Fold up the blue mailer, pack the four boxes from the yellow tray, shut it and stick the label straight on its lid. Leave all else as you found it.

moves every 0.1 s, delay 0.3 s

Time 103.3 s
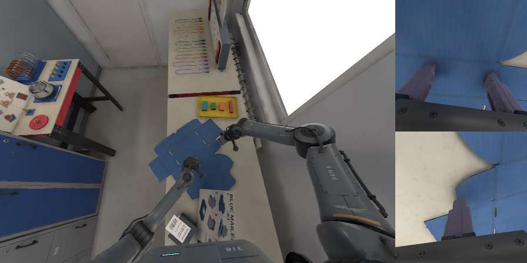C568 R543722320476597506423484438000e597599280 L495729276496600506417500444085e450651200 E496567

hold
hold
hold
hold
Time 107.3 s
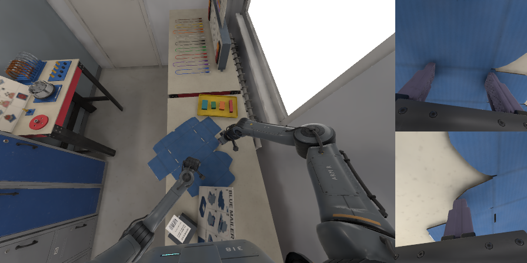C568 R543722320476597506423484438000e597599280 L495729276497600506417501444085e450651200 E496567

R495505520499497496500
R494506524499496496500
R497508522498496496500
R501513516497498495500
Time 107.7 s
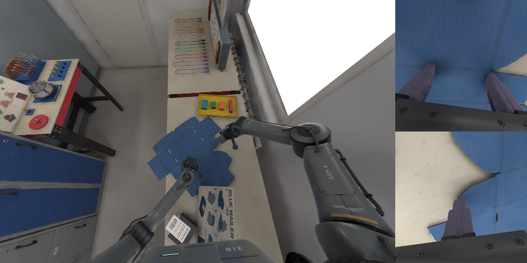C567 R535724325477597505424485437000e587601282 L488731277497600506417501444085e442652201 E496567

R503517509498500495500
R501513502499500497500
R497506497499500499500
R494502495499500501500
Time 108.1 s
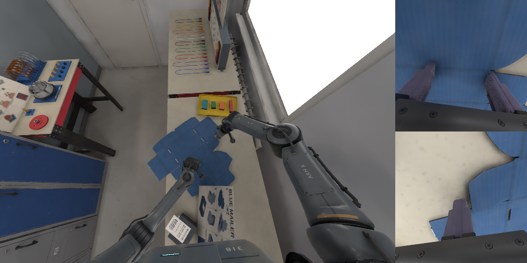C568 R541727331484599501426488434000e578605282 L495729276497600506417500444085e450651200 E496567

R493500494499500503500
R494497494498499508500
R494494496497498513500
R491493495497497516500
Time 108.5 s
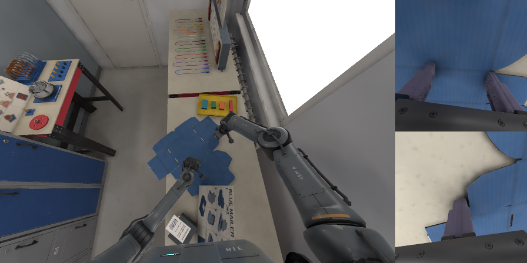C568 R540730330484599499426487434000e572608280 L495729276497600506417500444085e450651200 E496567

R487492495497496516500
R485490493496496512500
R484489490495497508500e504494502
R483488486496499501500
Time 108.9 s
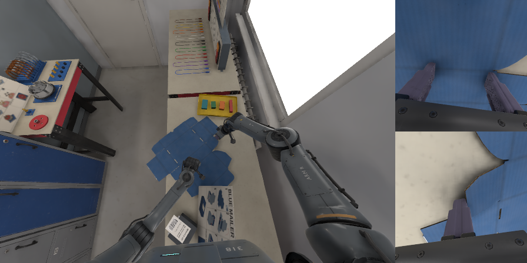C567 R530728330466594494432471433000e571610281 L488731277497600506417501444085e442652201 E496567

R481489482497500494500
R480491481499501491500
R480493482500501490500
R481497482500501491500
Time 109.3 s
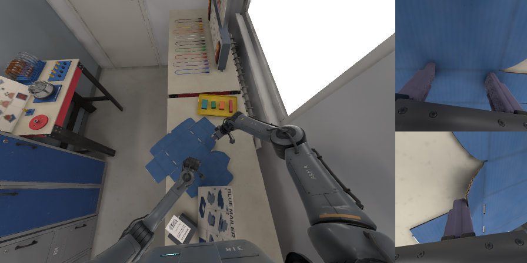C567 R523723326460591488436463433000e574607282 L488731277496600506417500444085e442652201 E496567

R479501482501500493500
R479510481500500496500
R479517480
R485519485500500500500
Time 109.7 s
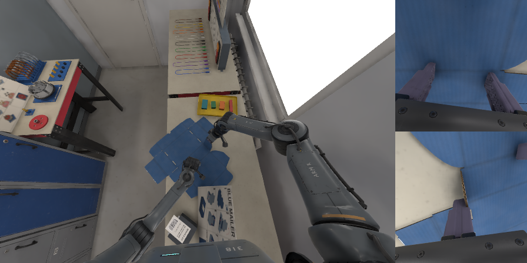C567 R515720319472596489430472434000e572603285 L488731278496600506417500444084e442652201 E496567

R493513494
R503501502500500498500
R511487507500500497500e505486506
R517479511502500495500e510479509
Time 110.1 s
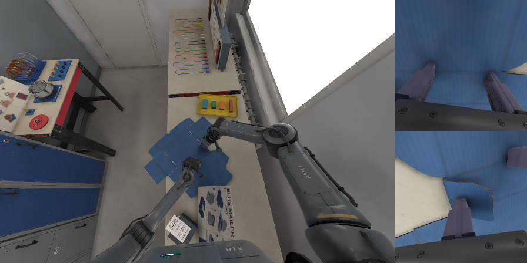C568 R515724310475596489430474434000e574605282 L495729276497600506417501444085e450651200 E496567

R518478509502500492500
R516477505502501491500
R515477503503501490500
R512479500503500489500
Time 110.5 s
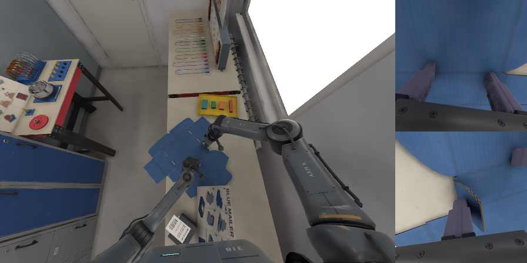C568 R520719313481598490428479433000e575601284 L495729276497600506417500444085e450651200 E496567

R507481497502500489540
R502488495501500493540
R499495496500499496540
R498499497500500497540
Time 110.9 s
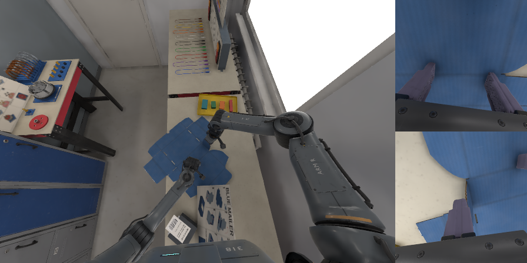C567 R519711316496600495426494434000e570594288 L488731277497600506417501444085e443652201 E496567

R497499498501500497540
R499500499500500498529
hold
R500500500500500500500
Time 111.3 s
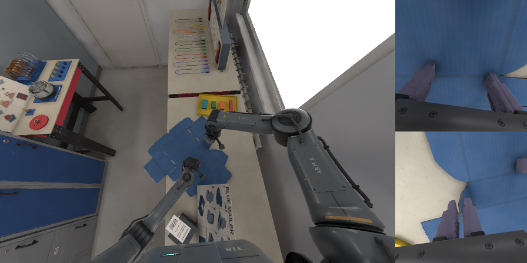C568 R526707312502600496425499433021e575591288 L495729276497600506417500444085e450651200 E496567

hold
hold
hold
hold
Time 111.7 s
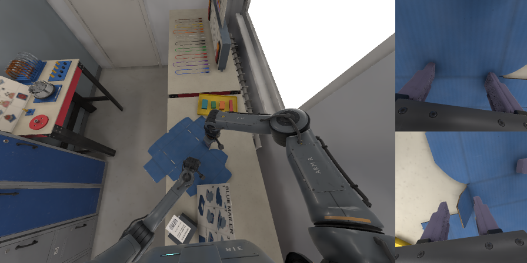C568 R526707312504600496426500433042e574591288 L495729276497600506417501444085e450651200 E496567

hold
hold
hold
hold
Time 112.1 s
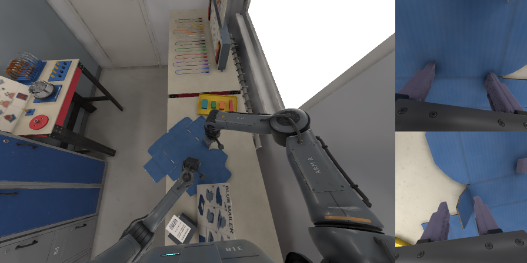C568 R526707312504600496426500433042e574591288 L495729276497600506417501444085e450651200 E496567

hold
hold
hold
hold
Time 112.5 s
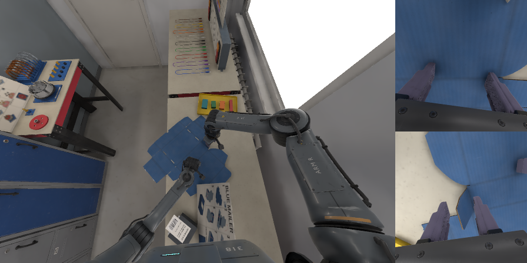C568 R526707312504600496426500433042e574591288 L495729276497600506417501444085e450651200 E496567

hold
hold
hold
hold
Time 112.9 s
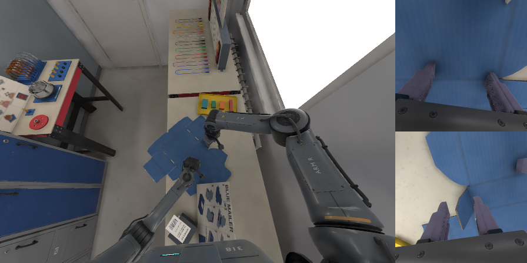C568 R526707312504600496426500433042e574591288 L495729276497600506417500444085e450651200 E496567

hold
hold
hold
hold
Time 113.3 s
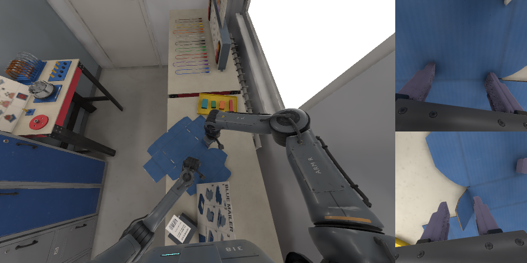C568 R526707312504600496426500433042e574591288 L495729276497600506417501444085e450651200 E496567

hold
hold
hold
hold
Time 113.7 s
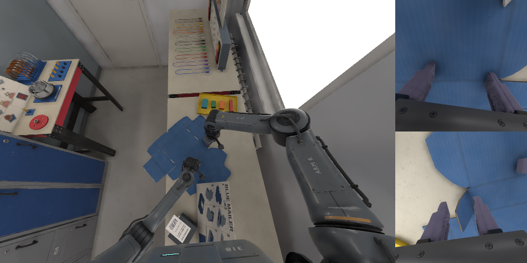C568 R526707312504600496426500433042e574591288 L495729276497600506417501444085e450651199 E496567

hold
hold
hold
hold
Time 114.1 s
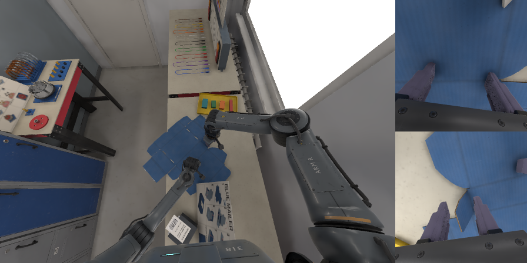C568 R526707312504600496426500433042e574591288 L495729276497600506417501444085e450651200 E496567

hold
hold
hold
hold
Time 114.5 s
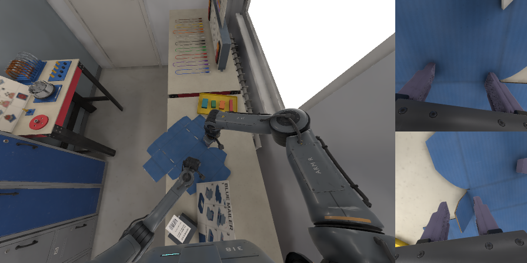C568 R526707312504600496426500433042e574591288 L495729276497600506417501444085e450651200 E496567

hold
hold
hold
hold
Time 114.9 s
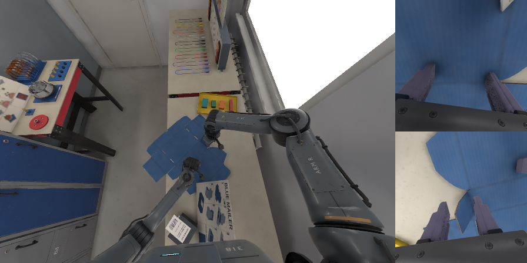C568 R526707312504600496426500433042e574591288 L495729276497600506417501444085e450651200 E496567

hold
hold
hold
hold
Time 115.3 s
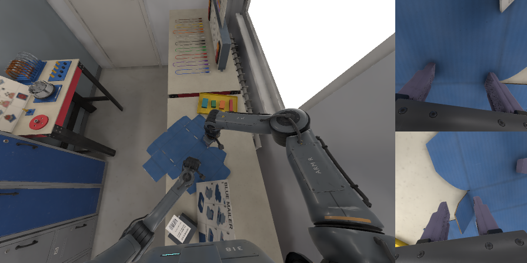C568 R526707312504600496426500433042e574591288 L495729276497600506417500444085e450651200 E496567

hold
hold
hold
hold
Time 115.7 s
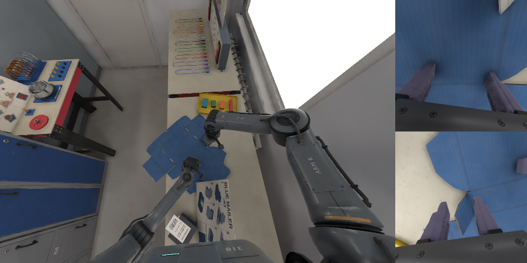C568 R526707312504600496426500433042e574591288 L495729276497600506417501444085e450651200 E496567

hold
hold
hold
hold
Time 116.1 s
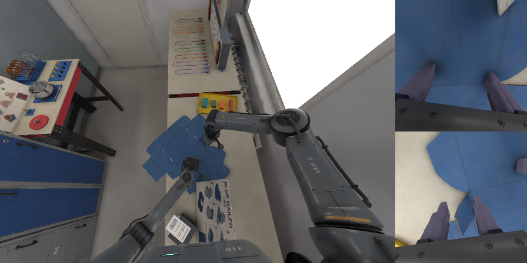C568 R526707312504600496426500433042e574591288 L495729276497600506417501444085e450651200 E496567

hold
hold
R492503509501498501524
R484506519501496502500
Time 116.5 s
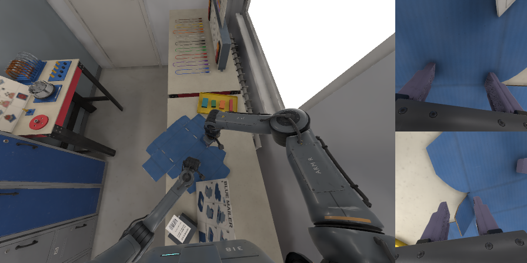C568 R526707312504600496426500433042e574591288 L495729276497600506417501444085e450651200 E496567

R480507522501496502500
R481507522502496501500e470505497
R482508521502496501500
R483509520502496501500
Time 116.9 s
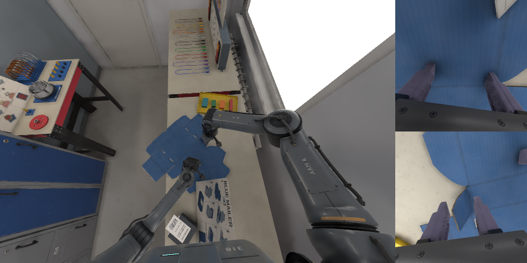C568 R521708318502600497428499431042e569592288 L495729276497600506417501444085e450651200 E496567

R489518513
R494527505501499501464
R497530499500499501500
R497527497499500502500
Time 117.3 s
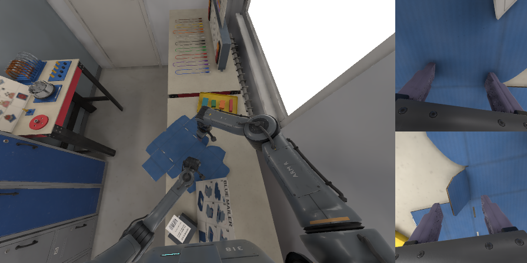C568 R513713326500600500432500427066e555596285 L495729276497600506417501444085e450651200 E496567

R495523494497500503500
R495517493496500503460e475524474
R493509495498500503460e490510489
R497503498500500501465e501501500
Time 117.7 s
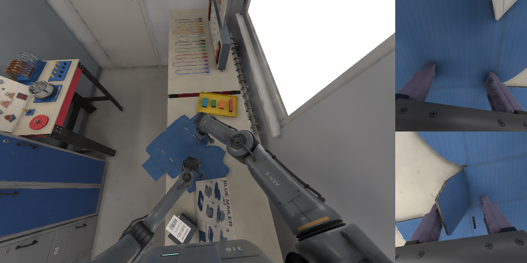C568 R512725326498600498432497426057e544607277 L495729276497600506417501444085e450651200 E496567

R498500499e502498502
R499500500e501499501
R500500500
hold
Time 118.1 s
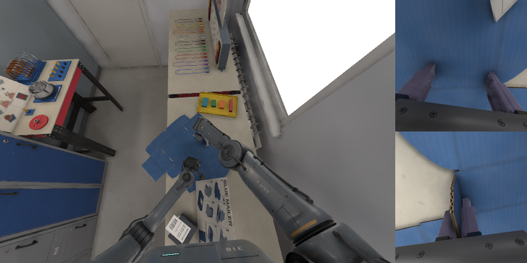C568 R510728324495600495433493426007e538613270 L495729276497600506417501444085e450651200 E496567

hold
hold
hold
hold
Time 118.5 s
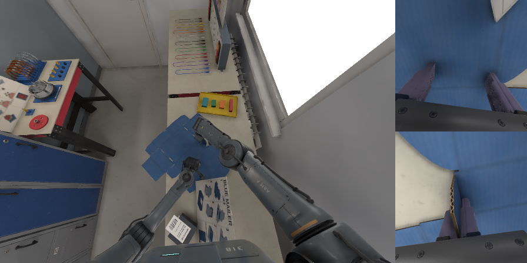C568 R510728324495600495433493426007e538613271 L495729276497600506418501443085e450651199 E496567

hold
hold
hold
hold
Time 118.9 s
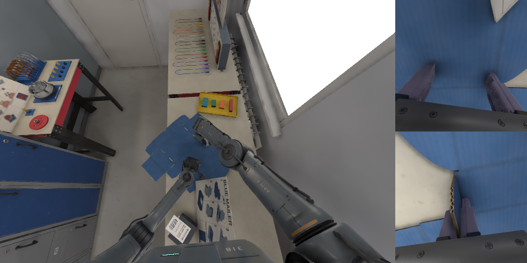C568 R509728324495600495433493426007e538613271 L495729276497600506418501443085e450651200 E496567

hold
hold
hold
hold
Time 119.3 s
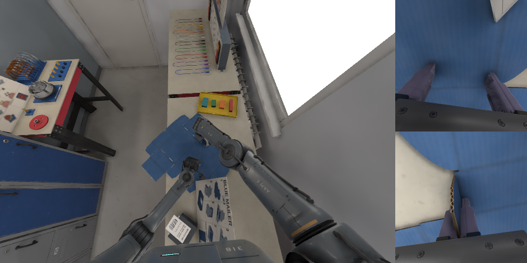C568 R510728324495600495433493426007e538613271 L495729276497600506418501443085e450651200 E496567

hold
hold
hold
hold
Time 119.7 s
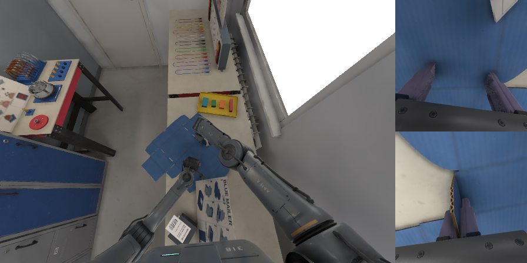C568 R509728324495600495433493426007e538613271 L495729276497600506418501443085e450651200 E496567

hold
hold
hold
hold
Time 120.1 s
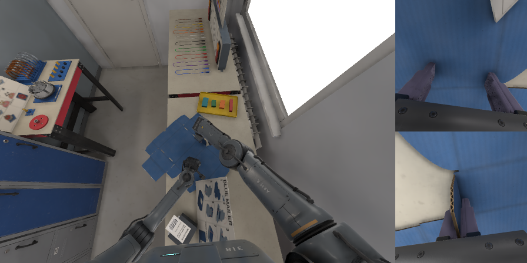C568 R510728324495600495433493426007e538613271 L495729276497600506418501443085e450651200 E496567

hold
hold
hold
hold
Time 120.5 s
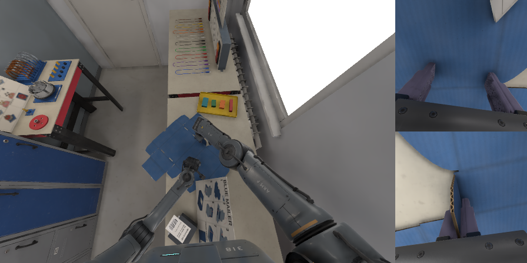C568 R510728324495600495433493426007e538613271 L495729276497600506417501444085e450651200 E496567

hold
hold
hold
hold
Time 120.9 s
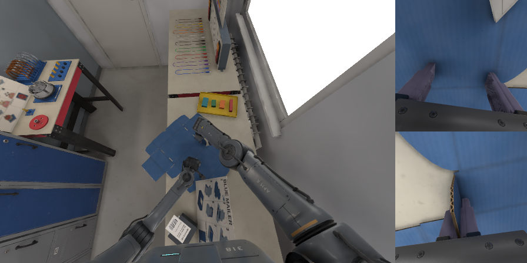C568 R510728324495600495433493426007e538613271 L495729276497600506418501443085e450651200 E496567

hold
hold
hold
hold
hold
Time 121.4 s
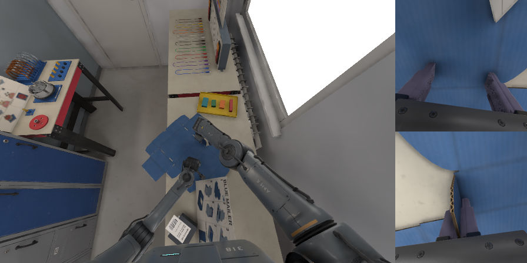C568 R510728323495600495433493426007e538613271 L495729276497600506418501443085e450651200 E496567

hold
hold
hold
hold
hold
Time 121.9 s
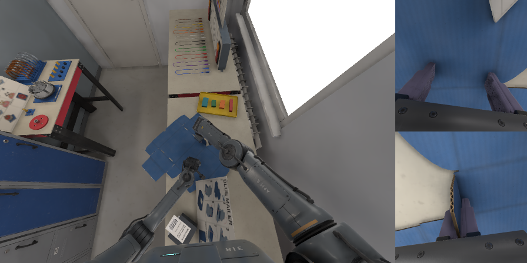C568 R510728324495600495433493426007e538613271 L495729276497600506418501443085e450651200 E496567

hold
hold
hold
hold
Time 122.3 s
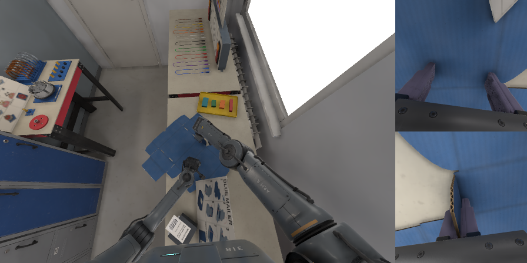C568 R510728324495600495433493426007e538613271 L495729276497600506418501443085e450651200 E496567

hold
hold
hold
hold
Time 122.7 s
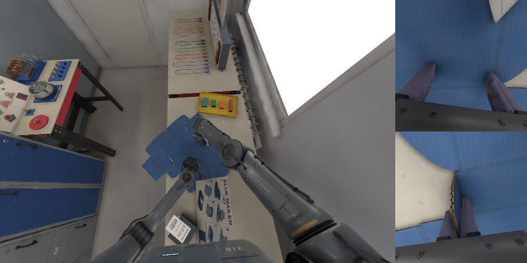C568 R510728324495600495433493426007e538613271 L495729276497600506418501443085e450651200 E496567

hold
hold
hold
hold
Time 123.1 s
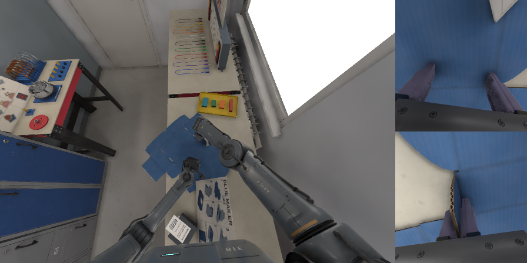C568 R510728323495600495433493426007e538613271 L495729276497600506418501443085e450651200 E496567

hold
hold
hold
hold
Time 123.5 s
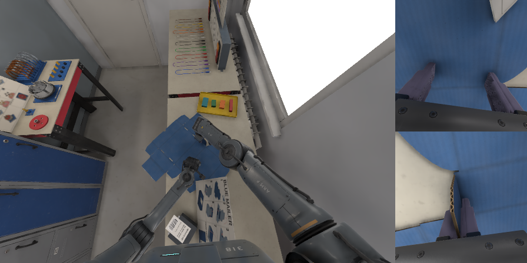C568 R510728324495600495433493426007e538613271 L495729276497600506418501443085e450651200 E496567

hold
hold
hold
hold
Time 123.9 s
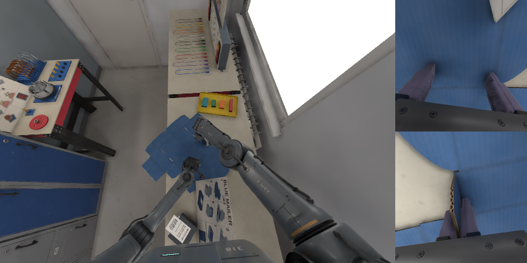C568 R510728324495600495433493426007e538613271 L495729276497600506418501443085e450651200 E496567

hold
hold
hold
hold
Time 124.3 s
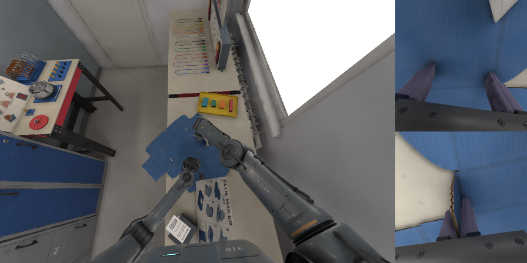C568 R510728324495600495433493426007e538613271 L495729276497600506417501443085e450651200 E496567

hold
hold
hold
hold
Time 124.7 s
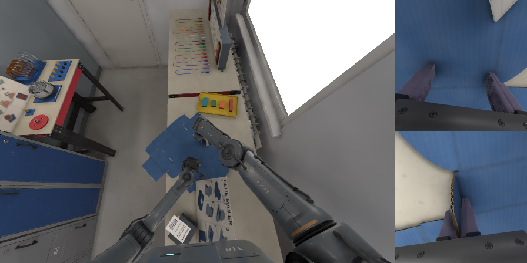C568 R510728324495600495433493426007e538613271 L495729276497600506418501443085e450651200 E496567

hold
hold
hold
hold
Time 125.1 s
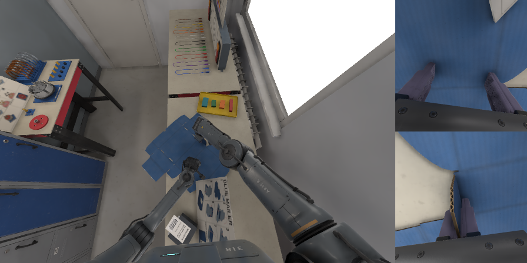C568 R509728324495600495433493426007e538613271 L495729276497600506418501443085e450651200 E496567

hold
hold
hold
hold
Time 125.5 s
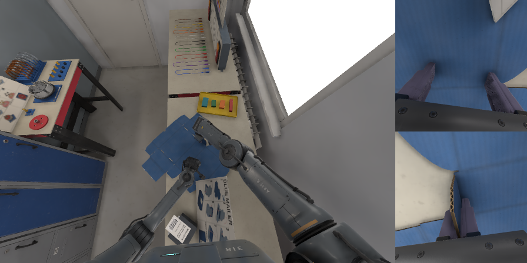C568 R510728324495600495433493426007e538613271 L495729276497600506418501443085e450651200 E496567

hold
hold
hold
hold
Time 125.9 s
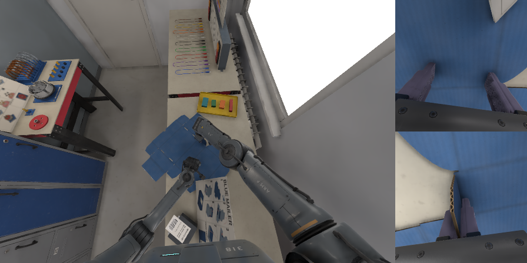C568 R510728324495600495433493426007e538613271 L495729276497600506418501443085e450651200 E496567

hold
hold
hold
hold
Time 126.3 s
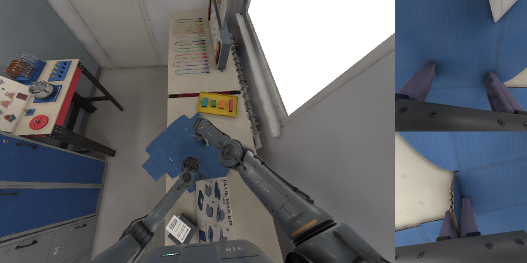C568 R510728324495600495433493426007e538613271 L495729276497600506418501443085e450651200 E496567

hold
hold
hold
hold
